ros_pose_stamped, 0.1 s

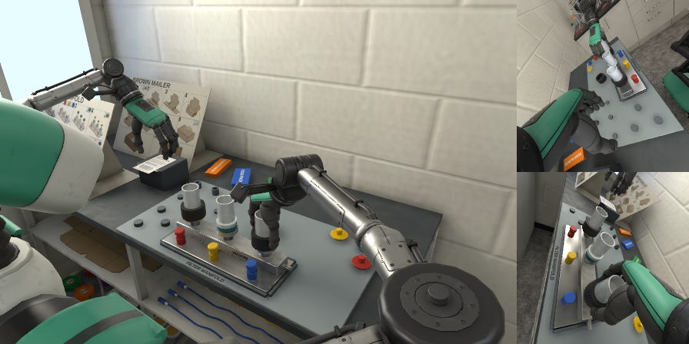R 499 -66 98, 0 0 -100, 48 88 0, 52, tips 15 13 124, 21 81 125, 4 79 125, -12 73 122, -28 75 109. L 530 316 187, 1 1 -100, -20 98 0, 70, tips 15 -4 125, 21 -89 125, 4 -90 126, -13 -90 122, -27 -90 109. Base. Camera -6 -434 564, 71 54 -45, 59 -80 -2
right_pose: {position: {x: 0.4985, y: -0.0657, z: 0.0979}, orientation: {x: -0.246, y: -0.969, z: 0.001, w: 0.000}}
right_gripper: {position: 0.0523}
right_thumb: {thumb_x: 0.0145, thumb_y: 0.0126, thumb_z: 0.1242}
right_index: {index_x: 0.0206, index_y: 0.0805, index_z: 0.1254}
right_middle: {middle_x: 0.0039, middle_y: 0.0793, middle_z: 0.1254}
right_ring: {ring_x: -0.0121, ring_y: 0.0729, ring_z: 0.1217}
right_little: {little_x: -0.0278, little_y: 0.0754, little_z: 0.1092}
left_pose: {position: {x: 0.5299, y: 0.3156, z: 0.1866}, orientation: {x: -0.100, y: 0.995, z: 0.003, w: 0.005}}
left_gripper: {position: 0.0703}
left_thumb: {thumb_x: 0.0152, thumb_y: -0.0040, thumb_z: 0.1246}
left_index: {index_x: 0.0208, index_y: -0.0892, index_z: 0.1255}
left_middle: {middle_x: 0.0038, middle_y: -0.0895, middle_z: 0.1256}
left_ring: {ring_x: -0.0127, ring_y: -0.0897, ring_z: 0.1218}
left_little: {little_x: -0.0271, little_y: -0.0903, little_z: 0.1088}
base: {forward: 0.0000, left: 0.0000, turn_left: 0.000}

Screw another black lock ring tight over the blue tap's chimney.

right_pose: {position: {x: 0.4979, y: -0.0650, z: 0.0976}, orientation: {x: -0.438, y: -0.899, z: 0.002, w: 0.000}}
right_gripper: {position: 0.0375}
right_thumb: {thumb_x: 0.0175, thumb_y: 0.0345, thumb_z: 0.1204}
right_index: {index_x: 0.0200, index_y: 0.0669, index_z: 0.1239}
right_middle: {middle_x: 0.0046, middle_y: 0.0717, middle_z: 0.1238}
right_ring: {ring_x: -0.0121, ring_y: 0.0728, ring_z: 0.1217}
right_little: {little_x: -0.0278, little_y: 0.0752, little_z: 0.1092}
left_pose: {position: {x: 0.5301, y: 0.3160, z: 0.1872}, orientation: {x: -0.100, y: 0.995, z: 0.003, w: 0.005}}
left_gripper: {position: 0.0697}
left_thumb: {thumb_x: 0.0155, thumb_y: -0.0046, thumb_z: 0.1246}
left_index: {index_x: 0.0208, index_y: -0.0899, index_z: 0.1254}
left_middle: {middle_x: 0.0038, middle_y: -0.0897, middle_z: 0.1256}
left_ring: {ring_x: -0.0127, ring_y: -0.0904, ring_z: 0.1217}
left_little: {little_x: -0.0272, little_y: -0.0913, little_z: 0.1088}
base: {forward: 0.0001, left: -0.0001, turn_left: -0.001}
